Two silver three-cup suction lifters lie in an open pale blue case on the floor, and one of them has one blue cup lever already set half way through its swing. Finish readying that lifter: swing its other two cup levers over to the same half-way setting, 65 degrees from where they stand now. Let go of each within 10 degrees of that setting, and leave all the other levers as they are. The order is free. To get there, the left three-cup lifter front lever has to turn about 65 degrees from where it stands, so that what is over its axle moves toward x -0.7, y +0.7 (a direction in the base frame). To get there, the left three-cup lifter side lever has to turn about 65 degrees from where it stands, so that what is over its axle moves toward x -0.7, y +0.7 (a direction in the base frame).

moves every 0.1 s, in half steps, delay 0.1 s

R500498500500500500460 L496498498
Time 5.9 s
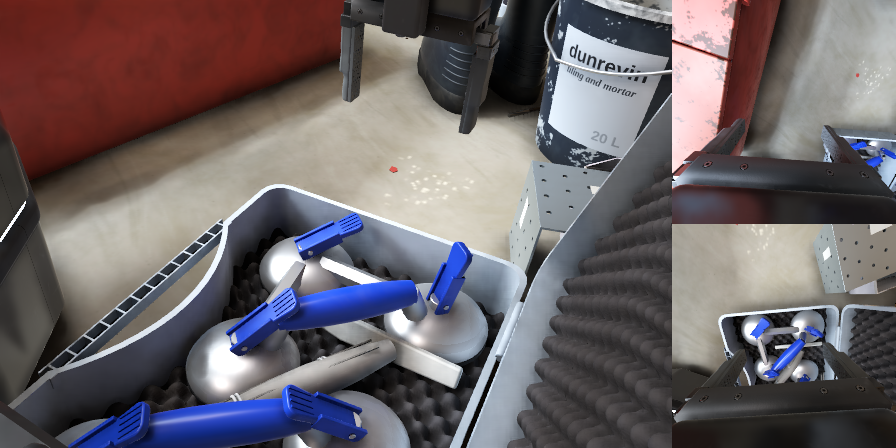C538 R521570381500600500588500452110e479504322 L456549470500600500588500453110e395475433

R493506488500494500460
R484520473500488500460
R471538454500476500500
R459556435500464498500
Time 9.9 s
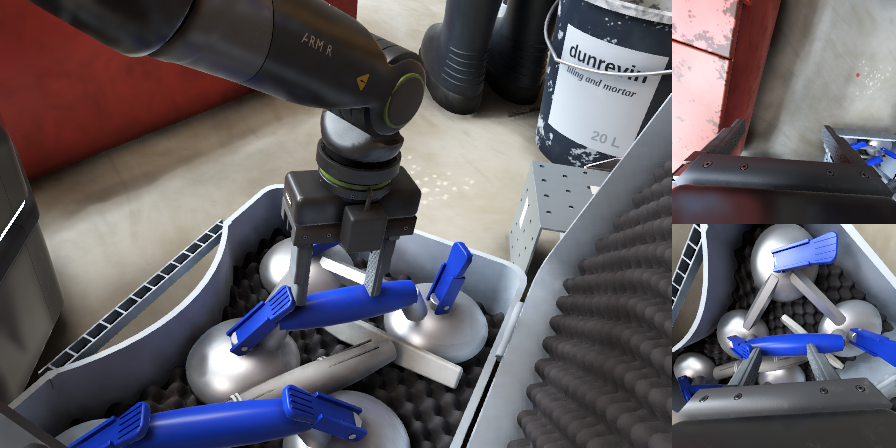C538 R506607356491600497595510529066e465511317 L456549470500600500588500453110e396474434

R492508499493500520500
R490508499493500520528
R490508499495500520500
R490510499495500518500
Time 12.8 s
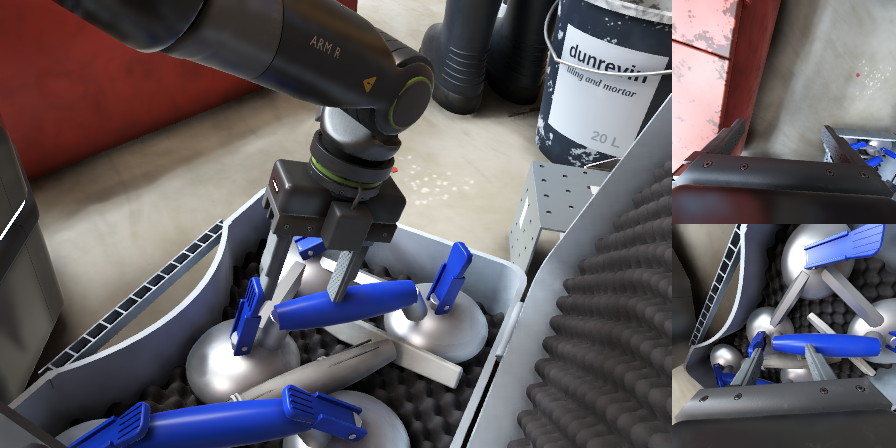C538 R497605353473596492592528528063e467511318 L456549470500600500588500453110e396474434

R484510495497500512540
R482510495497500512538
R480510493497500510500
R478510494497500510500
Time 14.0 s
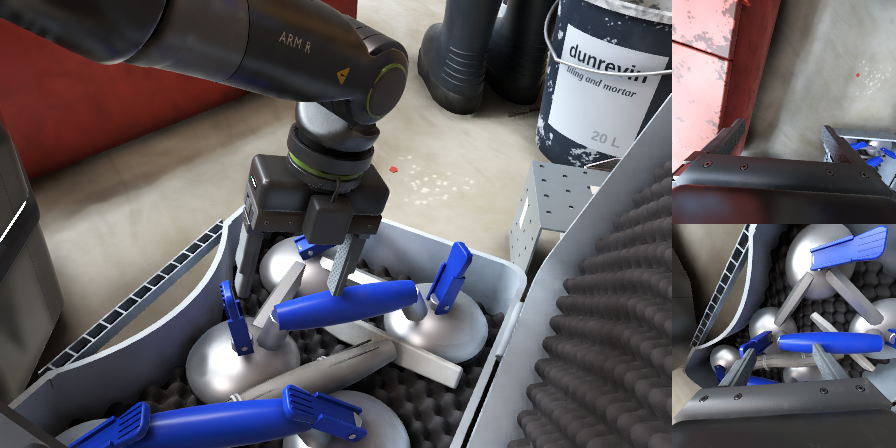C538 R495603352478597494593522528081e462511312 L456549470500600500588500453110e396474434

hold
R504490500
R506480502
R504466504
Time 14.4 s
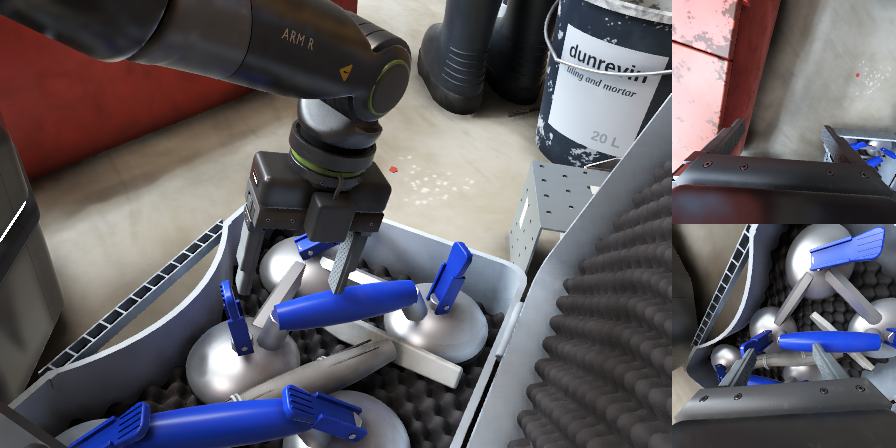C538 R495601353478597494593523529081e463510311 L456549470500600500588500453110e396474434

R507458512500500498491
R515458541503500490500
R525466570505500482500
R528482590505500482500
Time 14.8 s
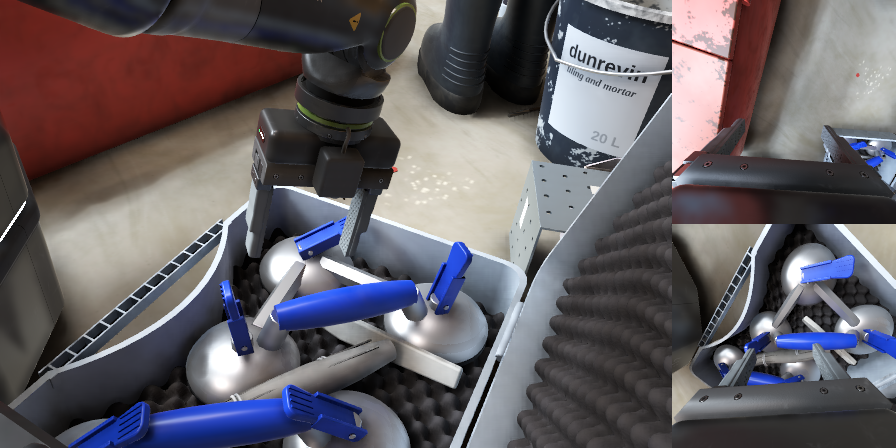C538 R499593361486599495595515529079e464510312 L456549470500600500588500453110e396474434

R529498596505500486500
R530516594505500486500
R528526586505500486500
R518532561503500490500
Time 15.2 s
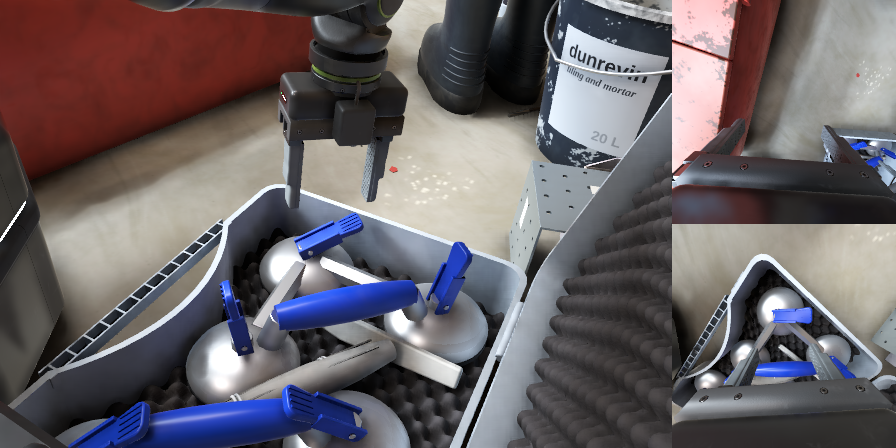C538 R505596382496600499596504529072e465513329 L456549470500600500588500453110e396474434

R510530531503500492500
R503518512502500494500
hold
hold
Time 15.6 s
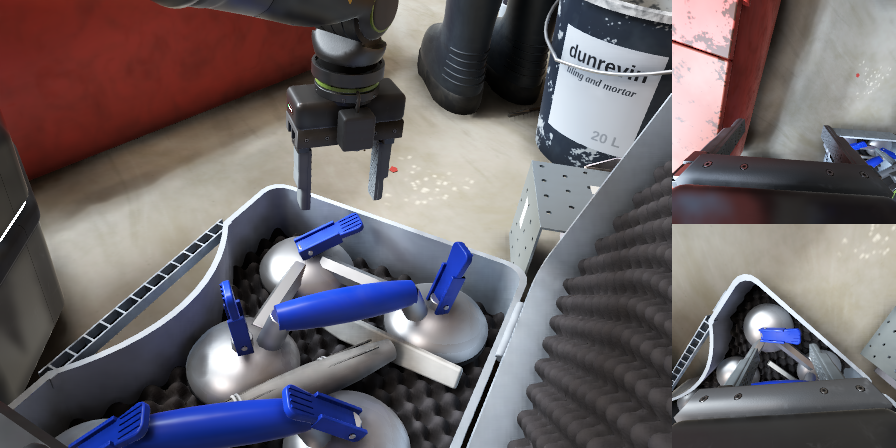C538 R507600386500600500596500529072e465514335 L456549470500600500588500453110e396474434

hold
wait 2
R500526500
R500554500
R500558502
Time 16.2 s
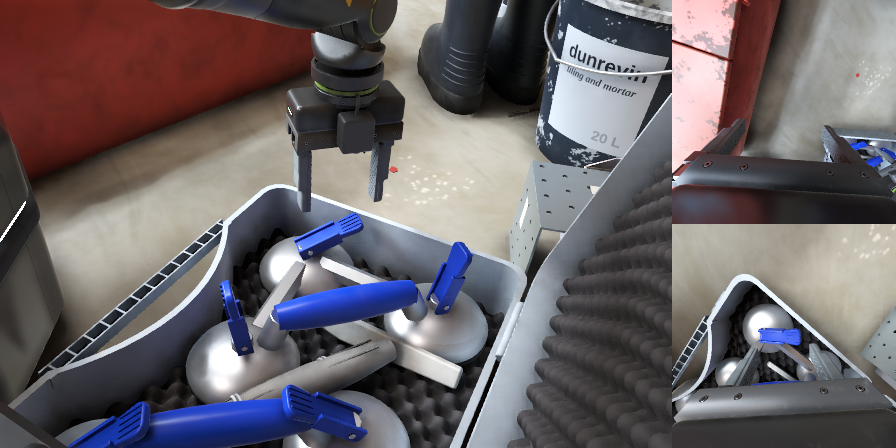C538 R507605386500600500596500529072e465514339 L456549470500600500588500453110e396474434

R500548500
R498534500
R498522500500500500483
R498514500
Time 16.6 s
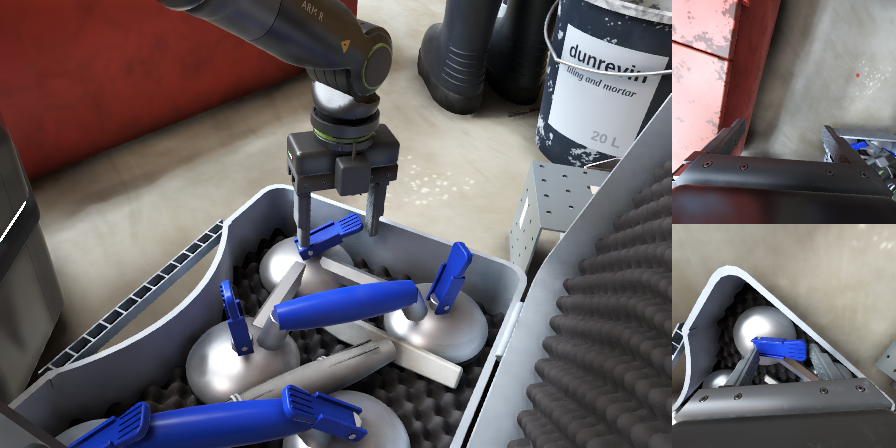C538 R507615386500600500596500529072e467512348 L456549470500600500588500453110e396474434

R496508498
R500506500502502494500
R500504498503502488500
R500502498506500478500 L498498498
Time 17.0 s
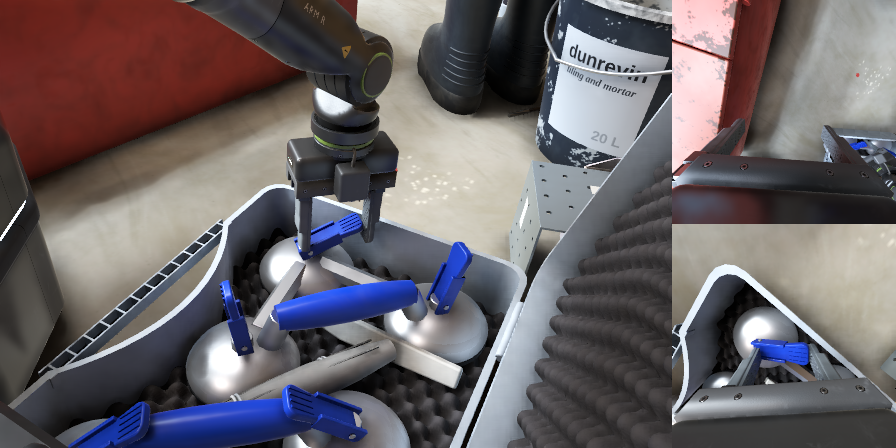C538 R506615386499600499596502529066e467512349 L456549470500600500588500453110e396474434

R498498498510500467500
R498496498513500459500
R498494498515500457500
R496494498515500457500
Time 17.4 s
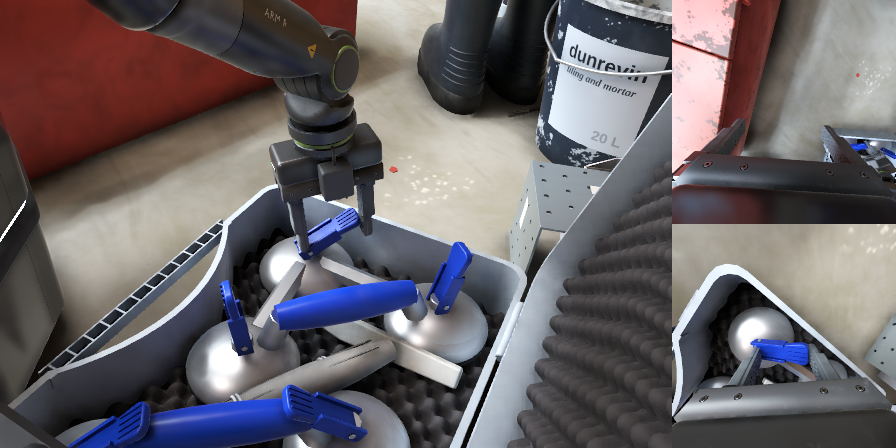C538 R506613386520598505594480528065e455517337 L456549470500600500588500453110e396474434

R496492496513500457500
R496492496513500457500
R496492496513500459510
R498492498508500473508
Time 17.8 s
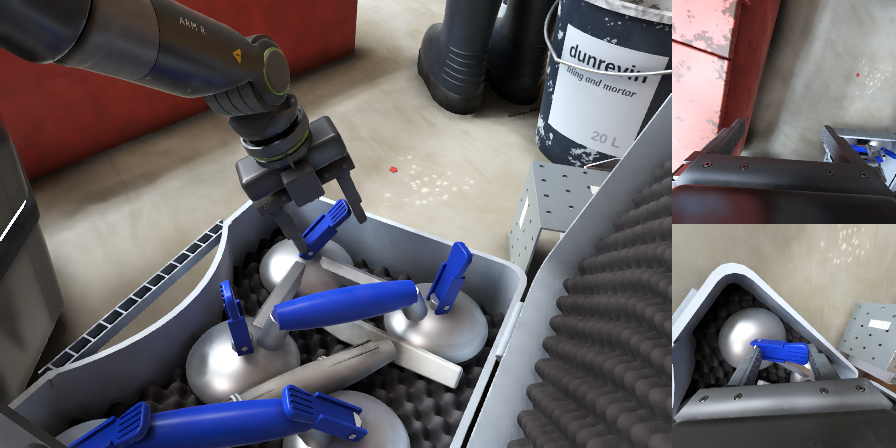C538 R505611386547587514584451525065e443520331 L456549470500600500588500453110e396474434

R500494498
hold
hold
hold
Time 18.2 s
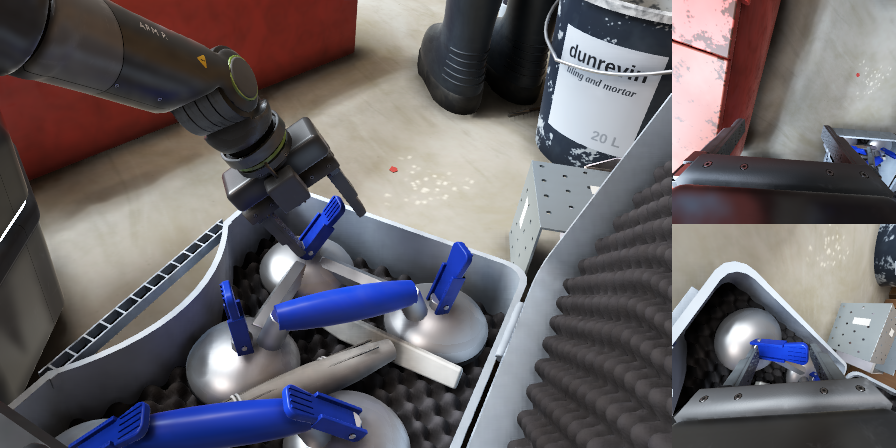C538 R505611386553583515580445524073e442520330 L456549470500600500588500453110e396474434

hold
hold
hold
R504498502497500514495
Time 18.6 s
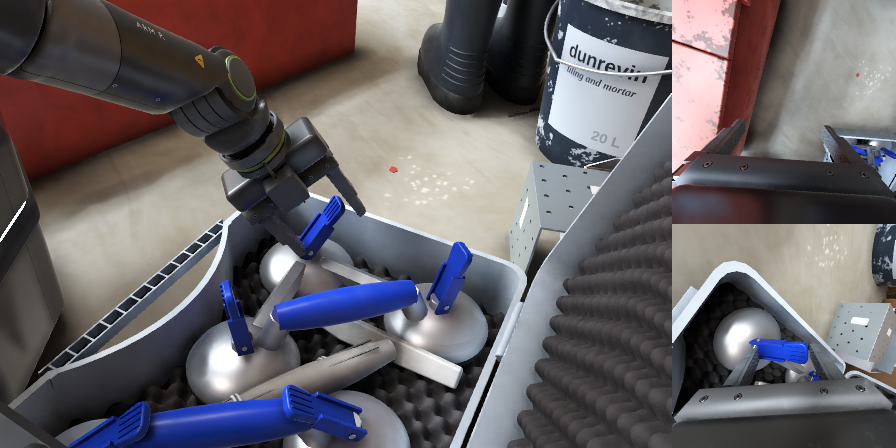C538 R505610385554583516580444524073e442520330 L456549470500600500588500453110e396474434

R506498502492500529490
R506502502488498535500
R500508502488498537484
R498510500490500537500
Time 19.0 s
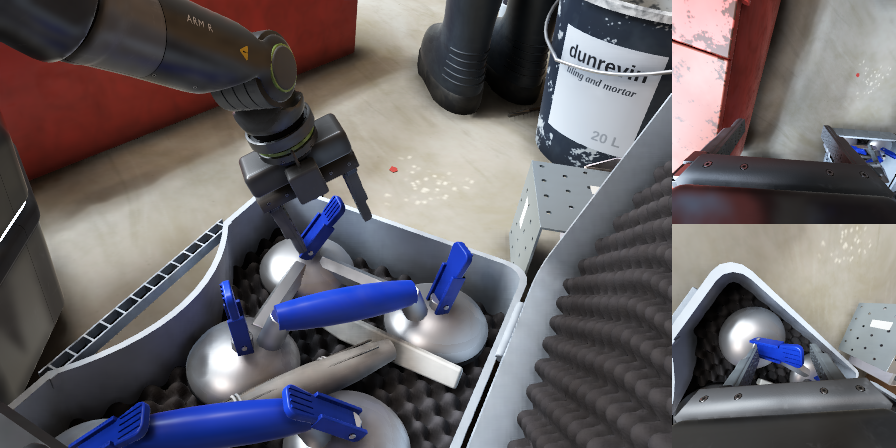C538 R506612386531594509590467527066e451518333 L456549470500600500588500453110e396474433

R496510498490500535477
R498510498488500535500
R500512500490500531490
R498514498495500518500
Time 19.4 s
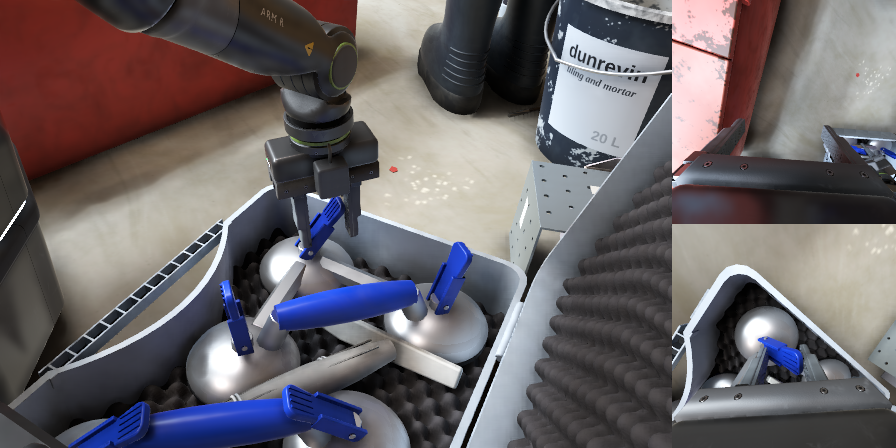C538 R504613385507600502595493529043e460516339 L456549470500600500588500453110e396474433

R498516498500502500500
R498512498505502482500
R498506498510500467500
R498502496511500459500
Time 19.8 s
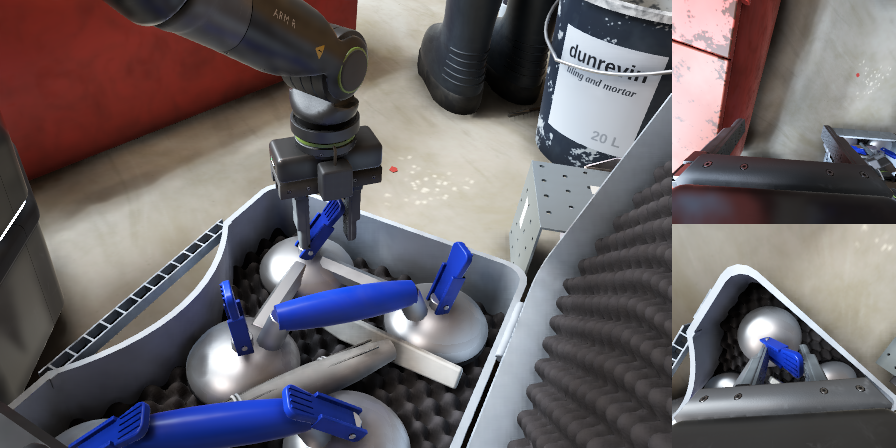C538 R504614385511599504595489529044e459516339 L456549470500600500588500453110e396474434

R498500498511500457500
R498500498511500457500
R498500498513500457500
R498500496513500457500
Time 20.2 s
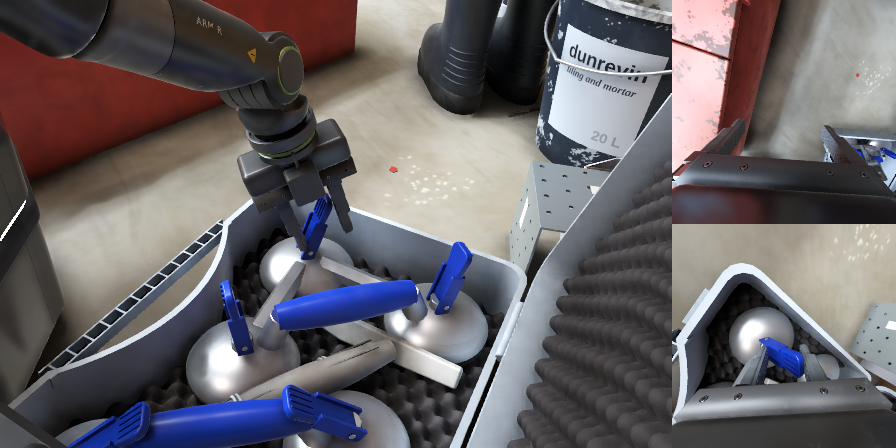C538 R503612385537592511588461526045e447519332 L456549470500600500588500453110e396474434

R498498498511500461500
R500500498506498474500
hold
R502504500 L498498500
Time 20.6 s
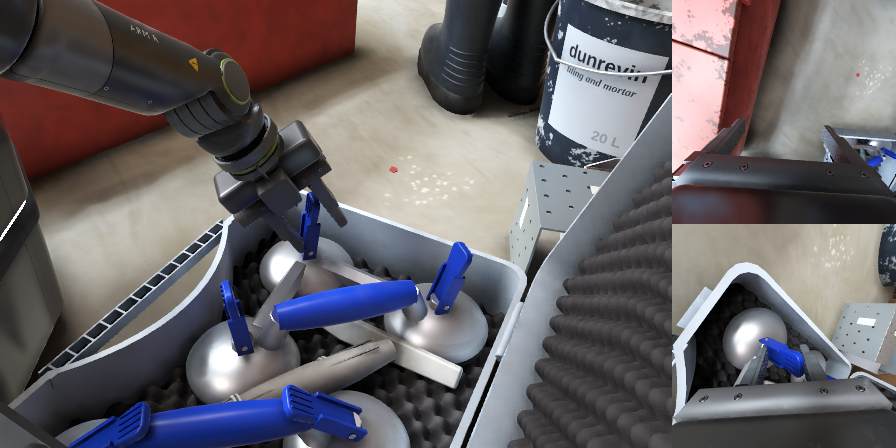C538 R502612385551584516581446524045e441520330 L456549470500600500588500453110e396474434

hold
R502502498500500494513
R504498498498500502500
R502490498497500510500
R498478498496500506500
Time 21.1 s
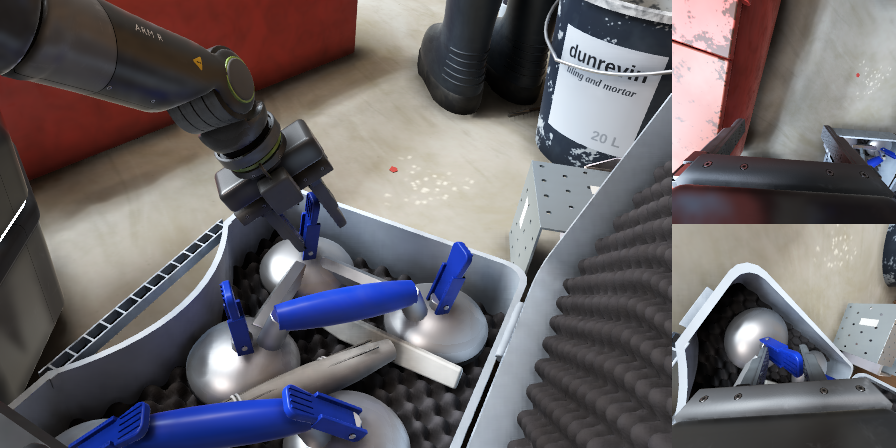C538 R502611385546588514584452525040e442520329 L456549470500600500588500453110e396474434

R490460497
R473442492
R465428488
R473432492
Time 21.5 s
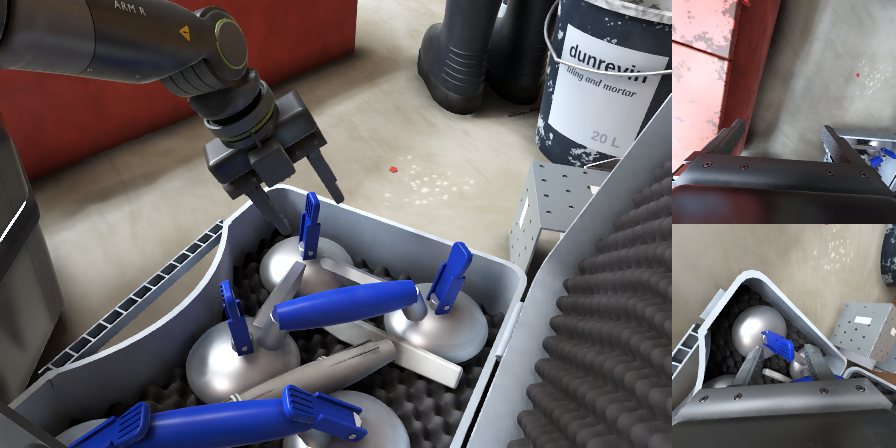C538 R497599383546588514584452525058e435519321 L456549470500600500588500453110e396474434

R486444495
R494444498
R496440498
R498448500
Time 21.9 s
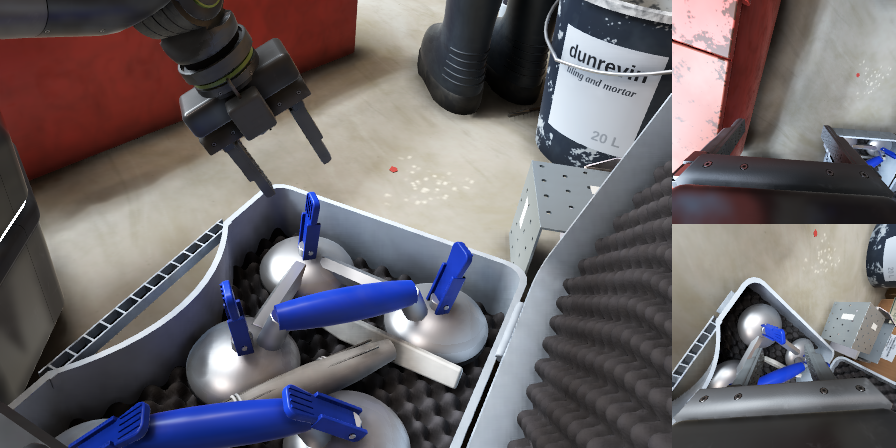C538 R495587383546587514584451525058e432518316 L456549470500600500588500453110e396474434

R498464498
R500480500
hold
hold
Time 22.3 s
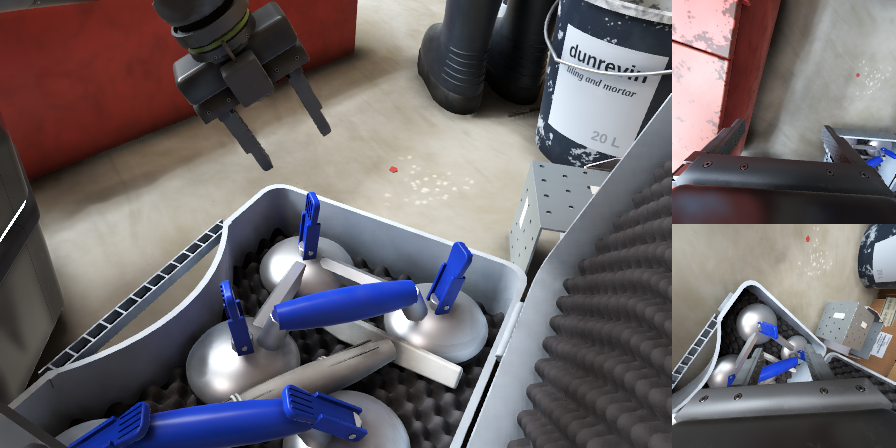C538 R495582383546587514584452525058e432518314 L456549470500600500588500453110e396474434

hold
hold
hold
hold
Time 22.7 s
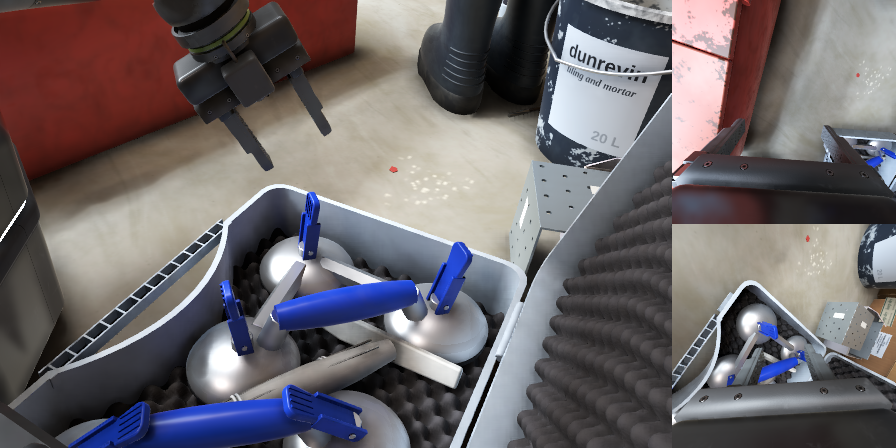C538 R495582383547587514584451525058e432518315 L456549470500600500588500453110e396474434

hold
hold
hold
